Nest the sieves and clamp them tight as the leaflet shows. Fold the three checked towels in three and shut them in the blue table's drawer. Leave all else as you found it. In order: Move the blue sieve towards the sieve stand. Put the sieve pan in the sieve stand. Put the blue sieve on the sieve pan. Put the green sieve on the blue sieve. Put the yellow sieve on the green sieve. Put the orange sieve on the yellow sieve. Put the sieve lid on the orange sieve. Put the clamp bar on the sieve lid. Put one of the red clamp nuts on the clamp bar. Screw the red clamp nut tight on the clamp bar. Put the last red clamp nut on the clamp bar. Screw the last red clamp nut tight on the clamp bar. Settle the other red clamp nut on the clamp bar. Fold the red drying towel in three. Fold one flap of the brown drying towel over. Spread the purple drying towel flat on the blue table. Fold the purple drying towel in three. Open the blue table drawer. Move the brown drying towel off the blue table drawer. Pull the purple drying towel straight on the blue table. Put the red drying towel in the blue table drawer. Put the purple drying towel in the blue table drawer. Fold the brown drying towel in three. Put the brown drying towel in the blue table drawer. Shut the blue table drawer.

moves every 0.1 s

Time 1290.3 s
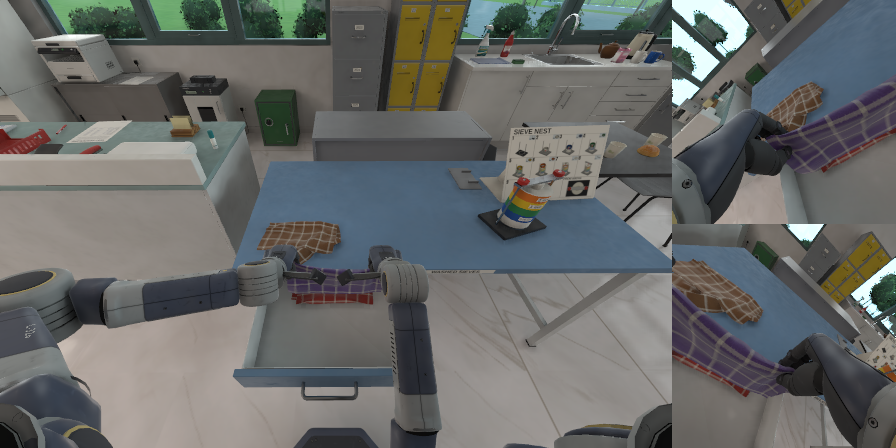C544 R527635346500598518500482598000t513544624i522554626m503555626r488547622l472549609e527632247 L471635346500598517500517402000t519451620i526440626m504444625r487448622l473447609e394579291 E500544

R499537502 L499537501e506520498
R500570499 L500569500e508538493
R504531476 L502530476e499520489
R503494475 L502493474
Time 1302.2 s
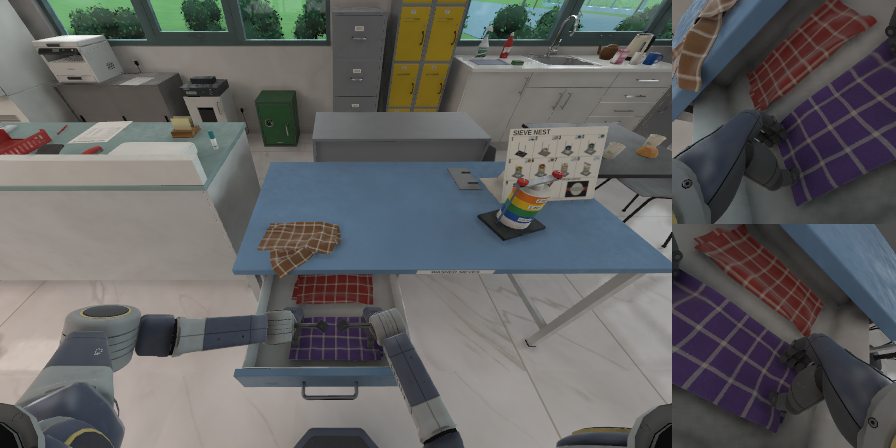C544 R527697329500598481500519598047t515516624i521578625m504578625r487579622l473580610e551637239 L471697329500598481500481402048t515485624i521421625m504422625r487421622l473420609e406603289 E500544

R500501491 L500501491e500500500
R500501489 L500501489
R501501487 L500501487
R501501486e528498501 L500501486i500501501m500500501
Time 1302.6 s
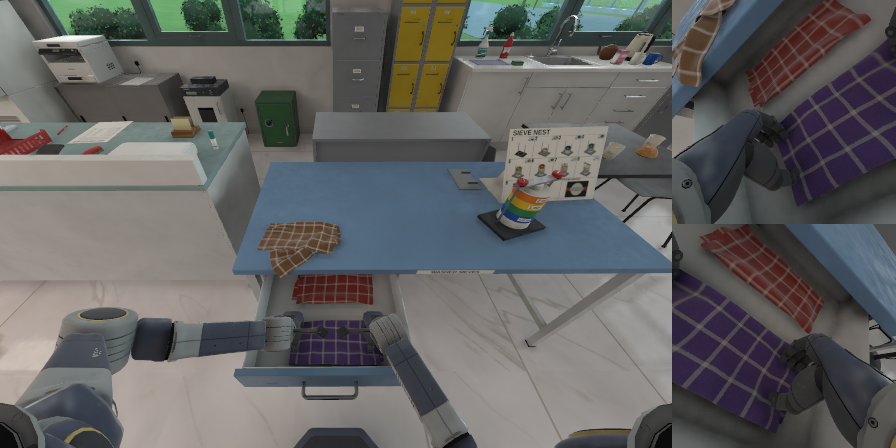C544 R527698326500598482500518598047t515516624i521578625m504578625r487579622l473580610e560637238 L471698326500598482500482402048t515485624i521421625m504422625r487421622l473420609e405603288 E500544

R501501486m500501500 L500501486
R500501487 L500501487
R500500490 L500500490
R500498493i499500500m500501501 L500498493m500499500
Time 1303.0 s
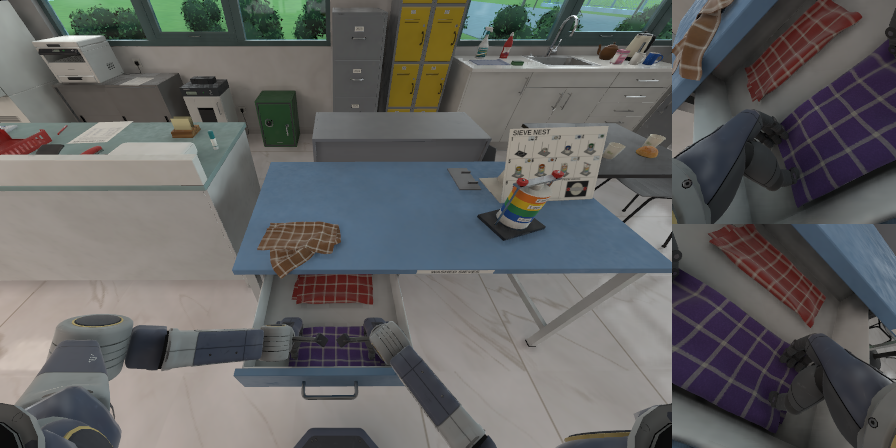C544 R527697321500598482500518598048t515516624i521578625m504578625r487579622l473580610e570635239 L471697321500598482500482402048t515485624i521422626m504422626r487421622l473420609e404604286 E500544

R500495496 L500495495
R500491498 L500491497i501500499
R500487498 L499487499i500499499
R500485499i501500500m500499499 L500485499e497491505
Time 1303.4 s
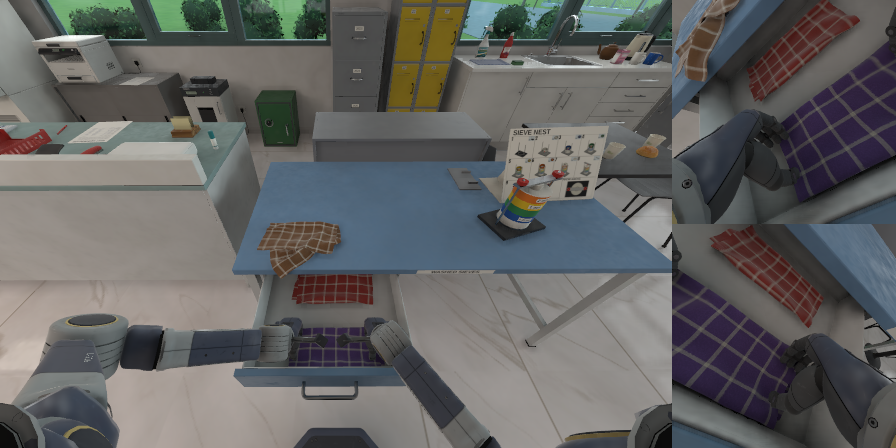C544 R527694320500598481500519598048t515516624i520578625m504579626r487579622l473580610e571635238 L471694320500598481500481402048t515485624i521422625m504421626r487421622l473420609e403603286 E500544

R500486499 L500486499
R500488499 L501488499
R501492499 L500492500
R500494499 L500495500
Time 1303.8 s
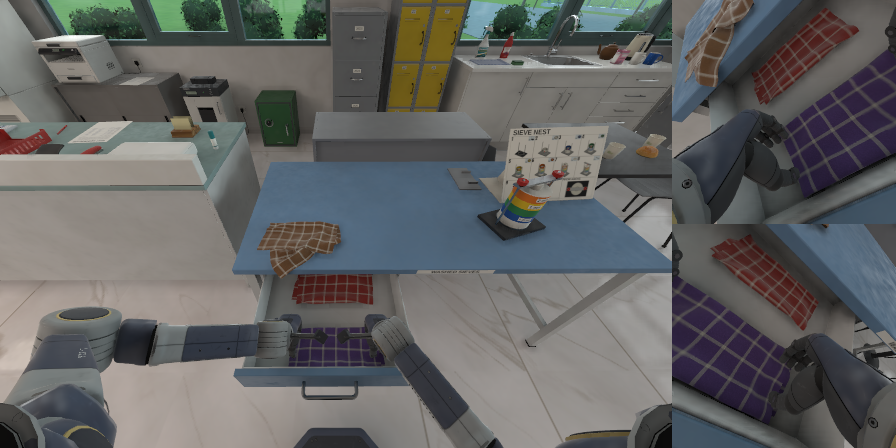C544 R527689320500598481500519598048t515516624i521578625m504578625r487579622l473580610e571635238 L471689320500598481500481402049t515485624i521421625m504421626r487421622l473420609e401600287 E500544

R500497499
hold
hold
R499500501501500500500i500499500m500499500r500499500 L499497500
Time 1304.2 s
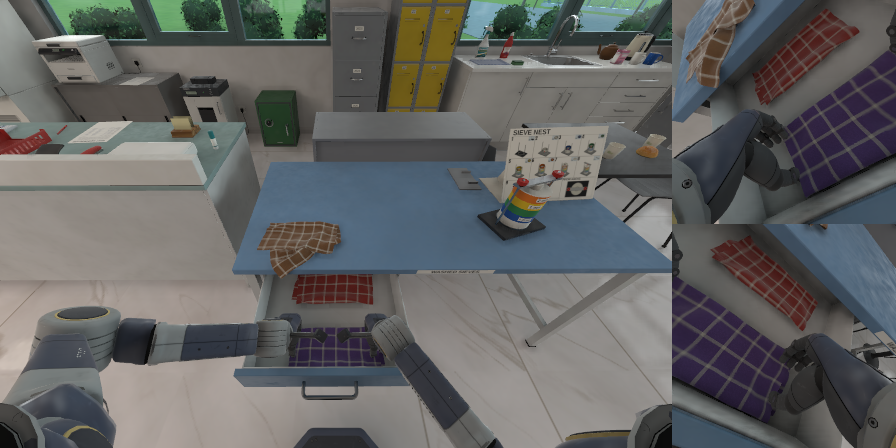C544 R527688320500598481500519598048t515516624i521578625m504578625r487579622l473580610e571635238 L471688320500598481500481402049t515485624i521421625m504421626r487421622l473420609e401599287 E500544

R497499502502500500500t500502500i500497500m500498500r500497500l500498500 L498494501501500500500
R495499504503500500500t501506499m500499500 L495489503502500500500
R492498507504500500500t500503500i500497500m500498500r500497500 L492485505503500500500i500501500m500501500
R490498509505500500500t500506500i500497500r500497500l500497500 L490481507503500500500
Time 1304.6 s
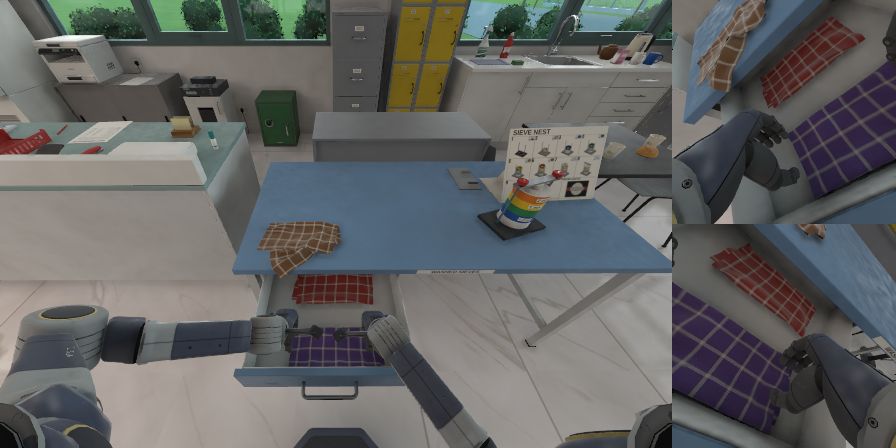C544 R524688323500599486500514599041t515520624i521575625m504576625r488575622l473578610e569636238 L469683322500599484500484401048t515485624i521422625m504422626r487421622l473420609e398597286 E500544

R488498510506500500500t501515498i500492499m500496500r500495500l500495500 L489478508503500500500e490484500
R488498510507500500500t500503500i500496500m500496500l500497500 L488477508504500501500e489483499
R488498511507500500500t500501501i500496501m500496501r500495500l500497500 L489478508504500500500t500499500e489484497
R488498511506500500500m500496500l500496500 L489478508503500500500
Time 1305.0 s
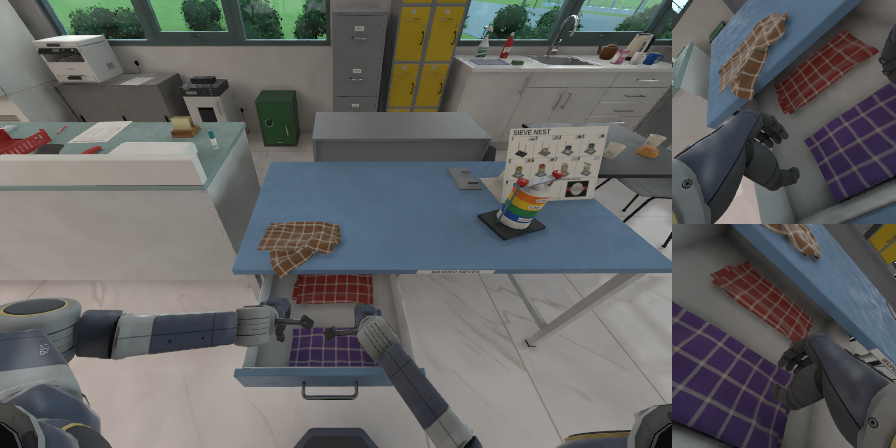C544 R519687328500600495500505600030t515526624i521569626m504572625r488570622l473574610e564637238 L463673326500599489500489401047t515485624i521422625m504422626r487421622l473420609e394590285 E500544

R489498511506500500500t500502500i500496500m500495500r500496500 L489477508503500500500
R489497511507500500500m500495500r500497500l500496500 L489477507504500500500
R488498510507500500500t500506499i500495499m500499500r500495500l500494500 L490478507504500500500r500501500
R488498510507500500500t500502500i500497500m500497500l500497500 L489478508504500500500e492481497
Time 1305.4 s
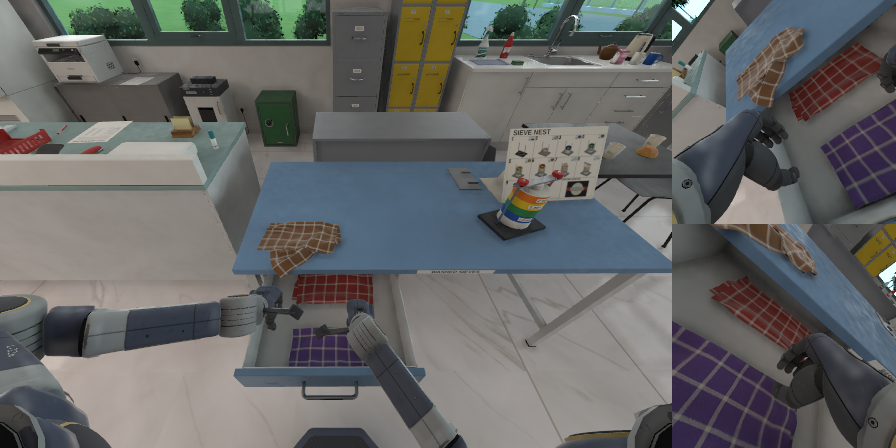C544 R514686333500600503500497600022t515529624i521565625m504567625r488566622l472568610e558637239 L459665330500600494500494400047t515484624i521422625m504422626r487422622l473420609e389584283 E500544

R489498511506500500500t500504499i500497499r500496500l500495500 L489478508503500500500e492480497
R488499511506500500500t501515495i499492497m500494498r500497500 L490480508503500500500
R487500511507500501500t500502500i500496500m500495500r500497500l500495500 L491483508503500500500
R486502511509500501500t499498502i500499502 L493487508
